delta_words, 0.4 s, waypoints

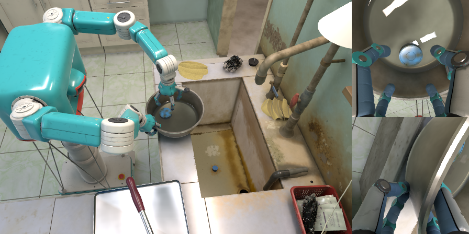R -103 1019 716, 42 85 32, 90 -37 -22, 1, tips 0 -7 120, 8 0 120, 0 7 119, -10 0 121. L -41 931 804, 0 100 0, 36 0 -93, 78, tips 0 46 124, 46 0 123, 0 -46 123, -46 0 123. Camera 1083, -1 79 61, 100 1 0

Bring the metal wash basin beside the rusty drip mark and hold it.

R up 4 tipright 1 close 1t499522482i468499468m498472477r536499460 L left 1 up 1 open 1t500500500i500500500m500500500r500500500
